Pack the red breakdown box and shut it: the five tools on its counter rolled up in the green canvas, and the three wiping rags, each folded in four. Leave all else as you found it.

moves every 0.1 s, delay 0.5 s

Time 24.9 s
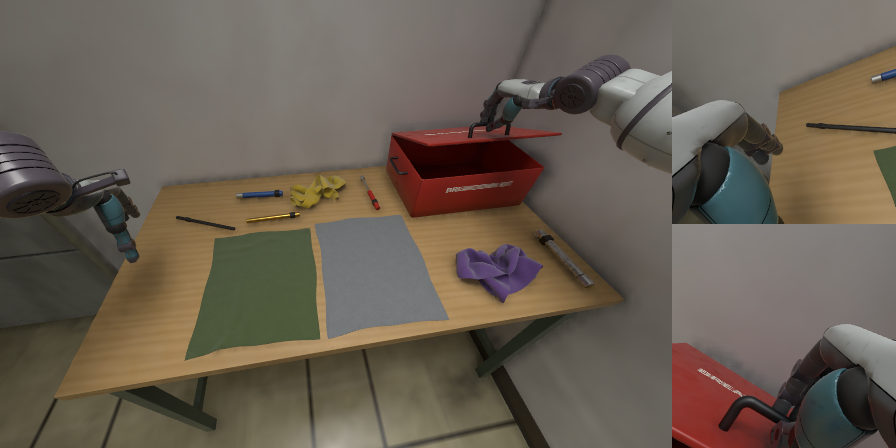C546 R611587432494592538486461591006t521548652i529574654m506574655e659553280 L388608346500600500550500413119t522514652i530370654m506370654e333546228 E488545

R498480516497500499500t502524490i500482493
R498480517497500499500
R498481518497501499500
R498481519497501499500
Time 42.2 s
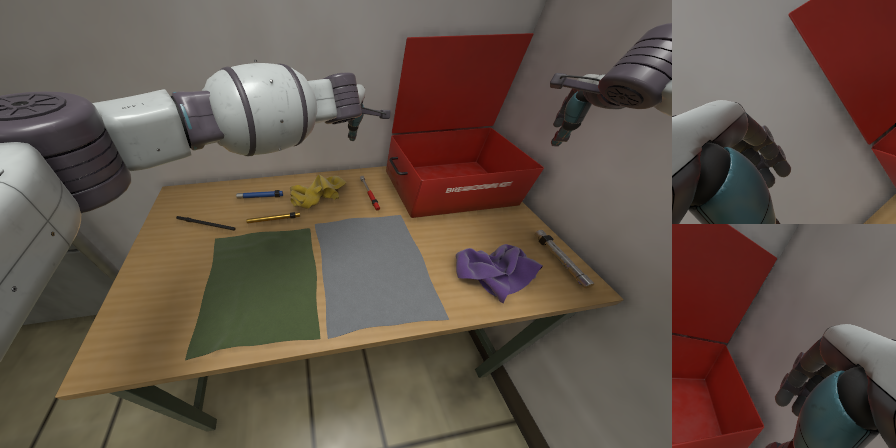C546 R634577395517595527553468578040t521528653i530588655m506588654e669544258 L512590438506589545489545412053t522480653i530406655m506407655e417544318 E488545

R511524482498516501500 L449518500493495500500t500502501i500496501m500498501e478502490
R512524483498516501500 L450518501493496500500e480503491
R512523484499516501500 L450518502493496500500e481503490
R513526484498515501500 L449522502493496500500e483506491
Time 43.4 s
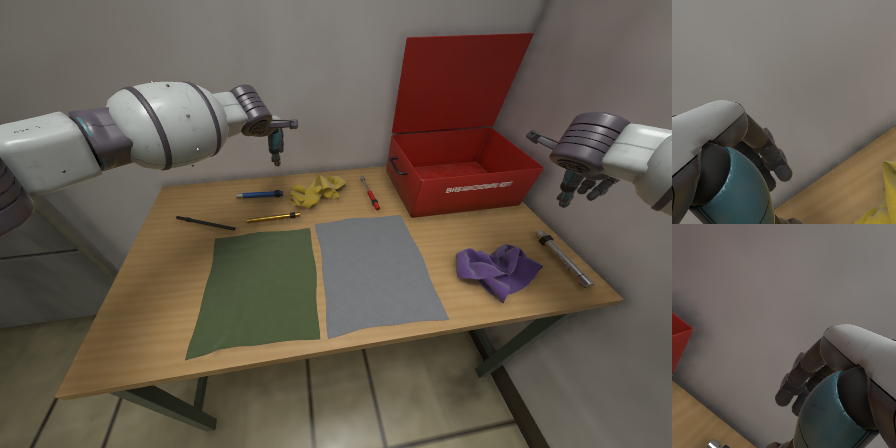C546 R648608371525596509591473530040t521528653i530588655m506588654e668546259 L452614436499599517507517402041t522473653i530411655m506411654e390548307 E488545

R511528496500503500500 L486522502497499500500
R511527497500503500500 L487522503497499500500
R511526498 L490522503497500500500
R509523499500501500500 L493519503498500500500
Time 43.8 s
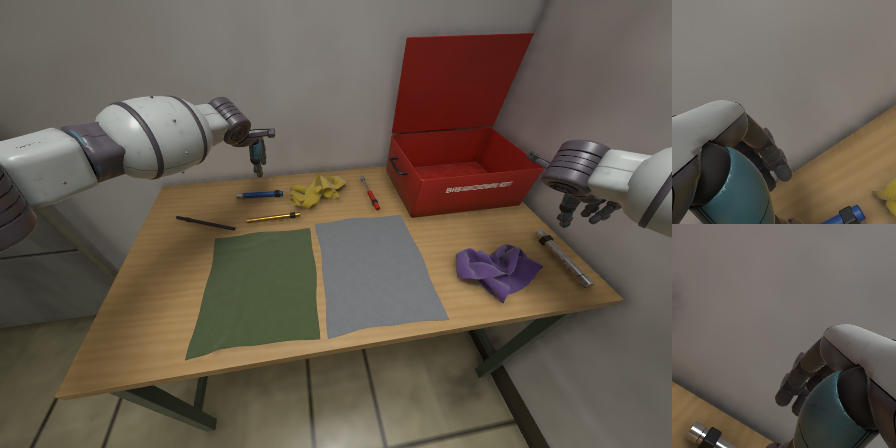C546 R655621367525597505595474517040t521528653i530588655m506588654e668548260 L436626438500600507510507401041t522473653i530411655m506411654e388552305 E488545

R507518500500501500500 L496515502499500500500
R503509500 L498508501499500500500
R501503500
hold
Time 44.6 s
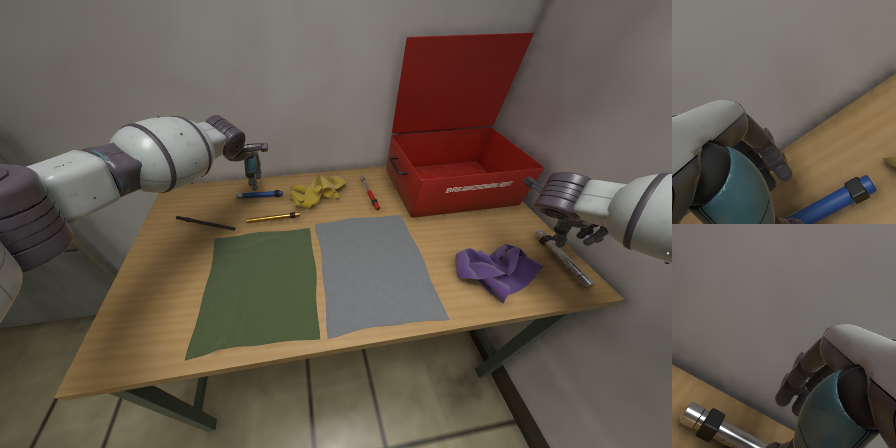C546 R661638365526597503596474511040t521528653i530588655m506588654e667552262 L429640439500600500511500401041t522473653i530411655m506411654e393561307 E488545

hold
R500501500
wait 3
R501504501500500501500 L500505500
R502510502500499503500 L500510500e502502501
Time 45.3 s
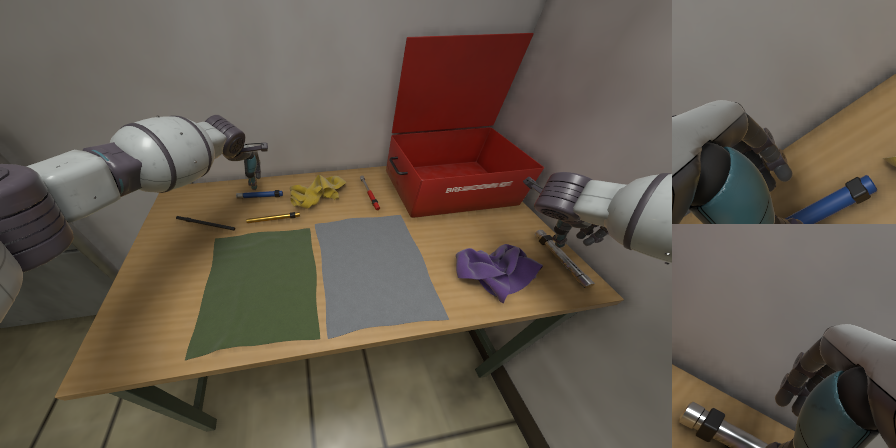C546 R661638365526597503596474511040t521528653i530588655m506588654e667552262 L429640439500600500511500401041t522473653i530411655m506411654e393561307 E488545

R503518503500499504500 L501517500e504506501
R503522503499499505500 L501520500e505508501
R503523503499499505500 L501522500
R503522503499499505500 L501522501500501500500
R503519503500499505500 L501519500
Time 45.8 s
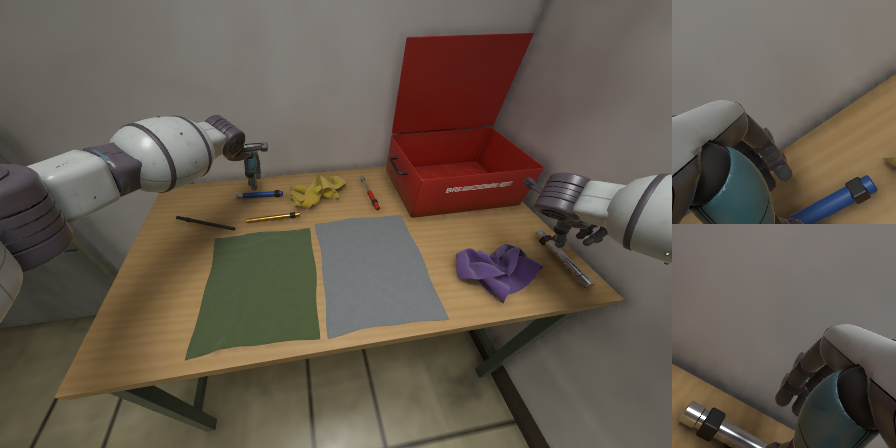C546 R661639365525597503596475511040t521528653i530588655m506588654e667552263 L429640439500600500511500401041t522473653i530411655m506411654e393561307 E488545

R502514502500500504500 L501513500
R501507501 L500507500
hold
R500500500 L499500500
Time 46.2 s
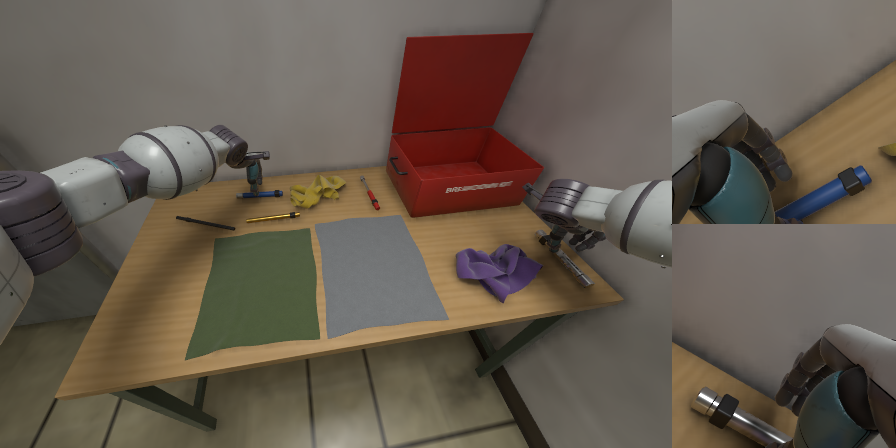C546 R662647366519598502597481513040t521528653i530588655m506588654e667553264 L429648439500600500511500401041t522473653i530411655m506411654e395564308 E488545

hold
hold
Rt500503500i500496500m500497500 Lt500496500i500504500m500503500
Rt500505500i500495500m500495500 Lt500494500i500505500m500505500
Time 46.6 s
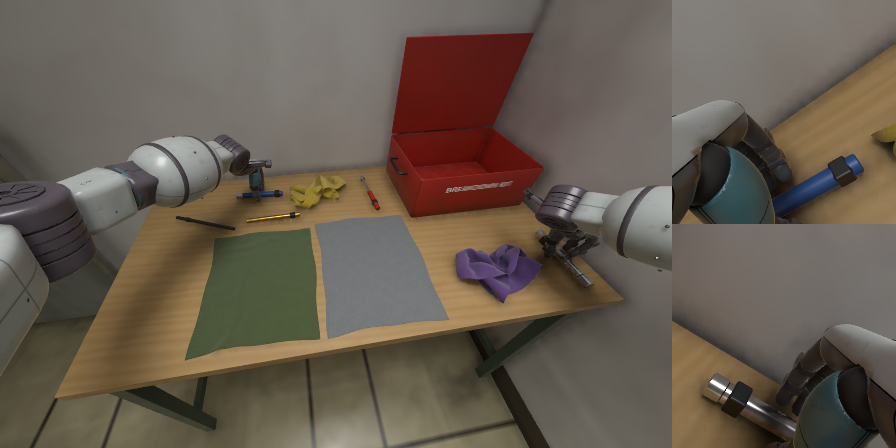C546 R663653367514599502598486513040t521528653i530588655m506588654e666555264 L430654439500600500510500401041t522473653i530411655m506411654e397568308 E488545

Rt500505500i500495500m500495500 Li500506500m500505500
Rt500504500i500495500m500495500 Lt500495500i500506500m500505500
Rt500504500i500495500m500495500 Lt499496500i500506500m500505500
Rt500504500i500495500m500495500 Lt499496500i500506500m500505500
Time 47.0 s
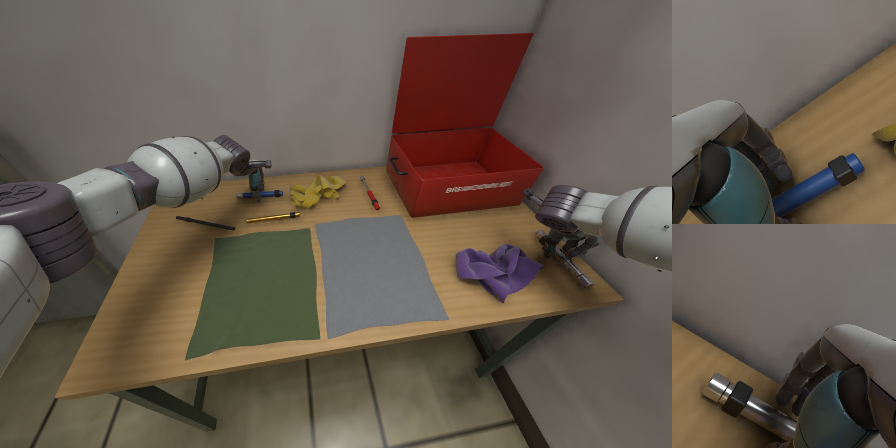C546 R663653367514599502598486513040t521528653i530588655m506588654e666555264 L430654439500600500510500401041t522472653i530411655m506411654e397568308 E488545

Rt500504500i500500499m500495500 Lt500496500i500506500m500505500
Rt500504500i500501500m500495500 Lt500496500i500506500m500505500
Rt500504500i500502500m500501500 Lt500496500i500506500m500505500
Rt500504500m500501500 Lt500495500i500501500m500505500
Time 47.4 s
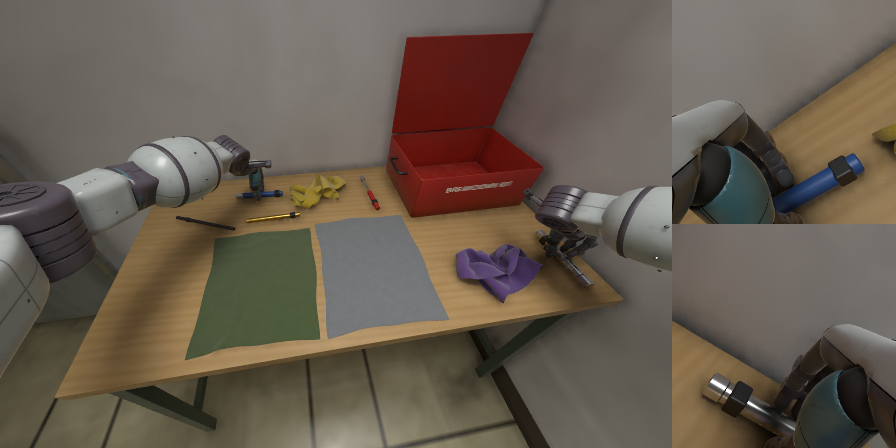C546 R663653367514599502598486513028t521534653i530581655m506582654e666555264 L430654439500600500510500401027t522466653i530418655m506417655e397568308 E488545

Rt500505500 Lt500499499i500503499m500501499
Rt500505500 Lt501488496i500509497m500503498
Rt500504498i500497499m500498499 Lt501490497
Rt500504498i500496499m500497499 Lt500494499i500505499m500501500
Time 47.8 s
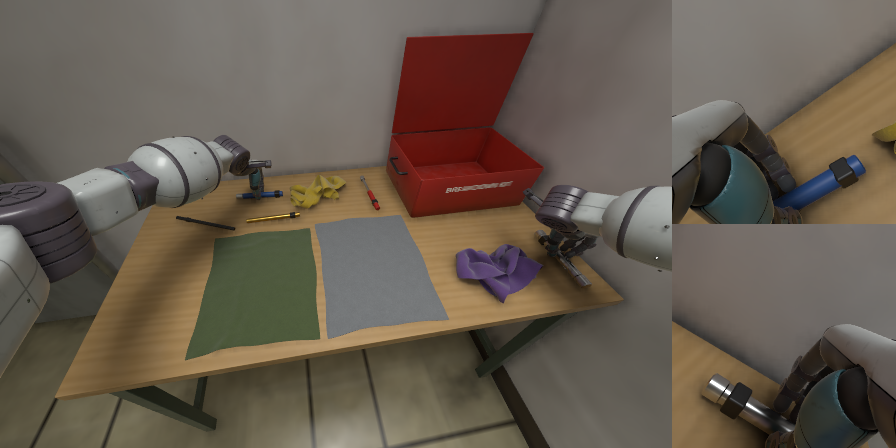C546 R663653367514599502598486513019t522538653i530580655m506576655e666555264 L429654439500600500510500401016t521461653i530425655m506424655e397568308 E488545

Rt500504498i500496499m500496499
hold
Li500505498
hold
hold
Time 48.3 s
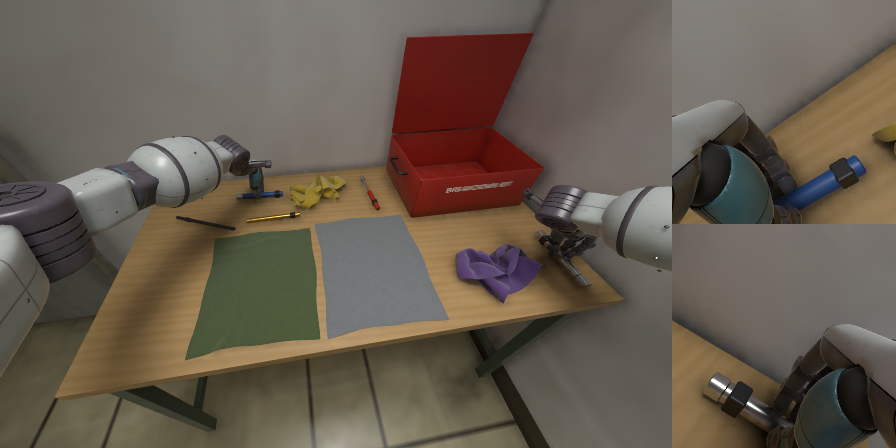C546 R663653367514599502598486513014t522544653i530579654m506578655e666555264 L430654439500600500510500401013t522460653i530427655m506426654e397568308 E488545

R499493500 L500495500
R499484500500499500500t500503500 L501489499
R497473499500498500500t500503500 L501480498500499500500
R494467498500498500500t500502500i500499500 L501476495t500497499i500503500m500502500e489484497
R488464498500496500500t499496501i500503501m500500501 L502473491500499500500t500497499m500502499e485481495
R483464497500493500500t499499501i500499501m500496500 L503474485500499500500t500503501i500497501m500501500e480482492
R473467496500488501500t500501501i500498501m500496500 L506479473500498500500t500500502i500500501m500503501e472483485
R466473495499486502500i500496500m500495500 L508483465i500503501m500504501e469485482
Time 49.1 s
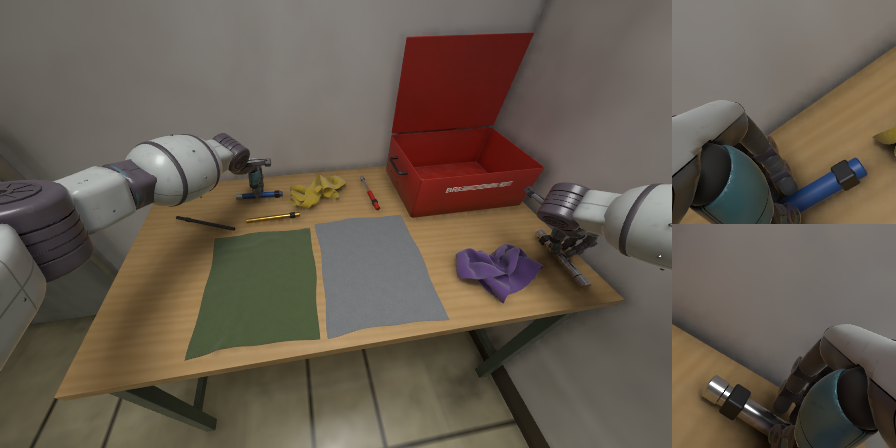C546 R662651367514599502598486514009t522546652i530576653m506575654e667554263 L430652439500600500510500401008t521456653i530430654m506426654e396567308 E488545

R476484497499490501500t500504500i500495500m500496500 L505491473t500496500m500505500
Rt500504500i500495500m500495500 Lt500494500i500504500m500506500
R500502501i500495500m500495500 Lt501490497i500507498m500503499
Ri500495500m500497500 Lt502479492i499514494m501506496
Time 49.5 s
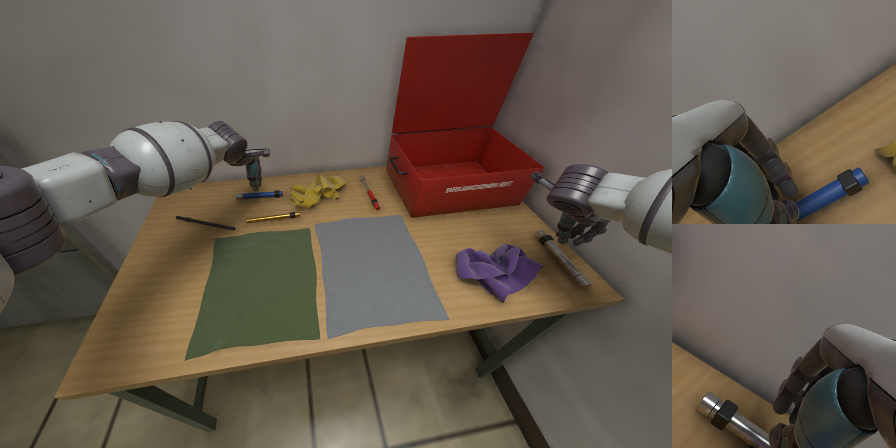C546 R658637366514599503597486519010t521545653i530578654m506574654e668549259 L430642436500600500512500401003t522454652i530432654m506428654e390560306 E488545

Ri500495500 Lt503471488i499519491m501509495
Rt500505498i500496498m500498499 Lt503480493i499514494m500506498
Rt501515495i500491496m500495498 Lt502488495i498509496m500502500
R502501500500501500500t501509497i500497498m500500499 L500501502t501496497i496503498m500498500
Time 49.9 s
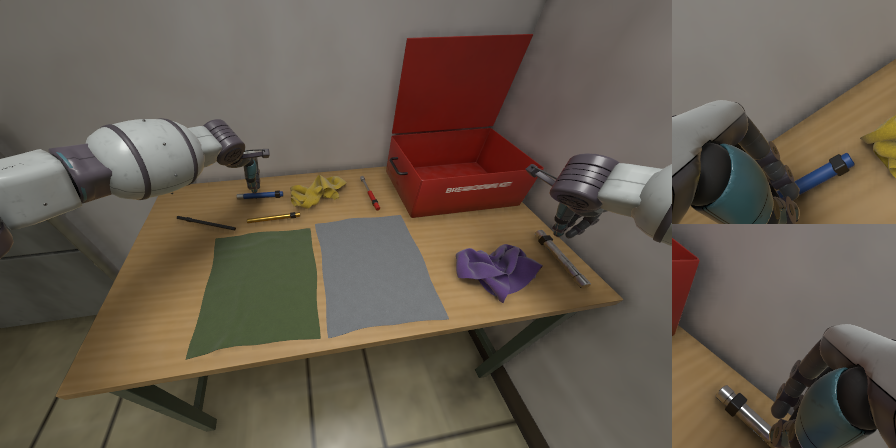C546 R649629366513599504594487532000t522550653i530572655m506567654e670547257 L432637426500600501513501401000t521452653i530435655m506433655e382556301 E488545

R505504501500502500500t500492500i500509500m500513501 L500503505t501511500i499491501m500487502
R508507501500503500500t500479501i500519500m499521502 L499504508t501523502i501478502m499481502
R510509501500505500500t501480502i500516501m500522501 L498504510t501526502m499479501
R512509501500506500500t500481501i500514501m500514500 L497505511500501500500i499483500m500486500
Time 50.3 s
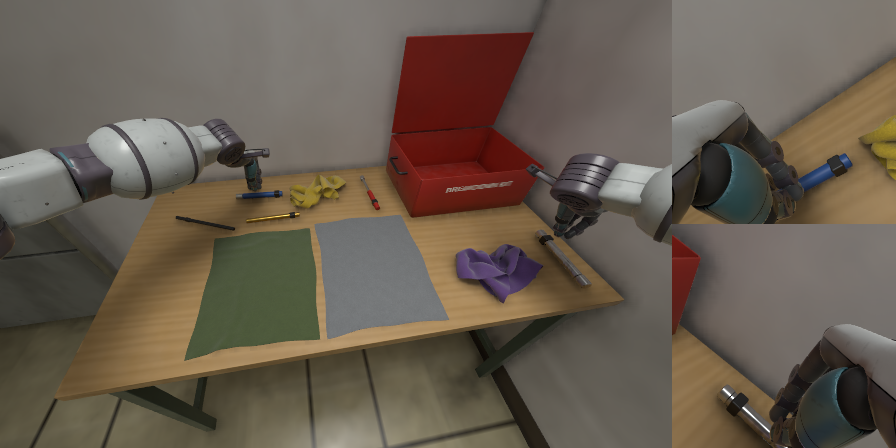C546 R649630365512599504594487532000t521551653i530567655m506564654e669546256 L432637426500600500513500401000t521445652i534438654m506437653e382556301 E488545

R512510501500505501500 L497506511
R511511501500505501500 L497507511
R511511501500505500500 L498507511
R510511501500505500500 L498508510
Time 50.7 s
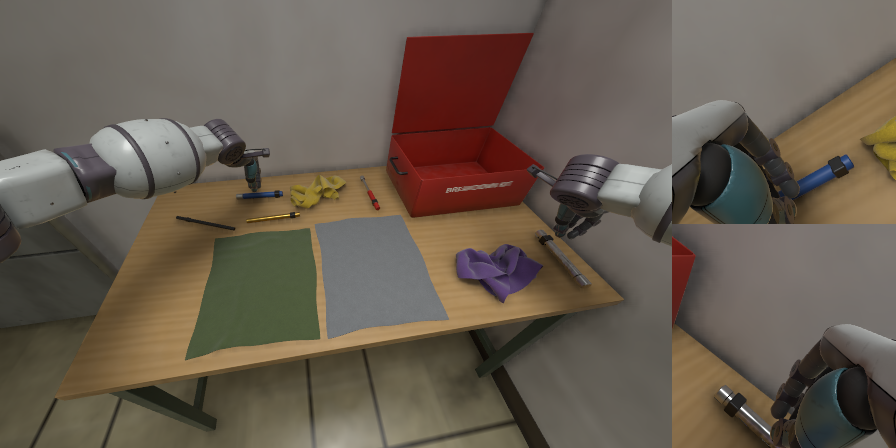C546 R651631365512599504594487530009t521546653i530575654m505575655e669547256 L432638428500600500513500401008t521455652i531427655m506425655e383557302 E488545

R511511501500504500500 L498508509t501499501i499501500
R509512501500504501500 L498508508
R508513501500504501500 L498508507i500501499
R506514501500503501500 L499510506500501500500
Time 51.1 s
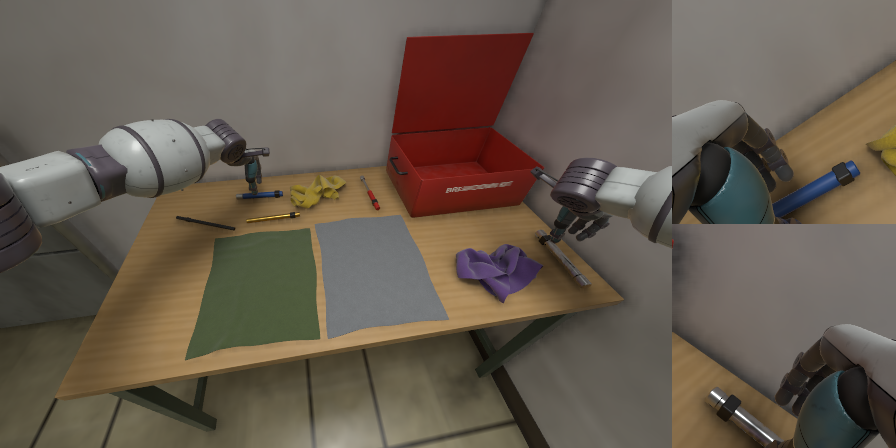C546 R656635366512599503597488523041t521528653i530589655m505589655e669548258 L431640432500600500512500401041t521473653i531411655m506412655e387559304 E488545

R506516501500502501500 L500511504
R505517501500502501500 L500513503e506504502
R505518501500502501500 L499513502
R504518500500502501500 L500514502
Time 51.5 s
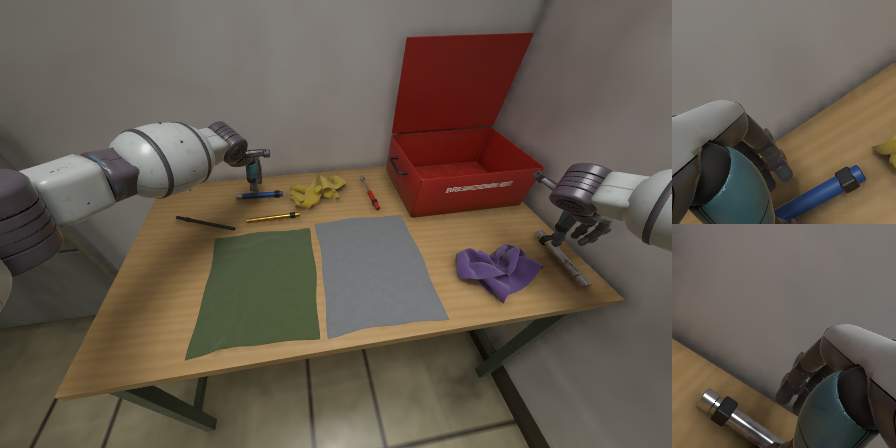C546 R660639366511599502598489517041t521527653i530589655m505589655e668549259 L430643436500600500512500401040t521473654i530411655m506412655e391562306 E488545

R503518500500501501500 L500515501
R501516500500501502500 L500514500
R501513501 L500511500
R501508500 L500507500
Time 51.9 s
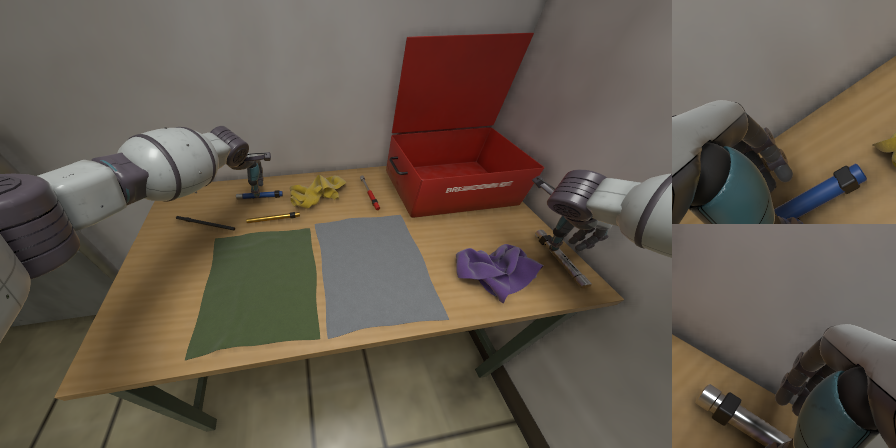C546 R662646366510600501599490513041t521527653i530589655m505589655e668551261 L430648438500600499511499401040t521472654i530412654m506412655e394564307 E488545

hold
hold
L499501500
hold
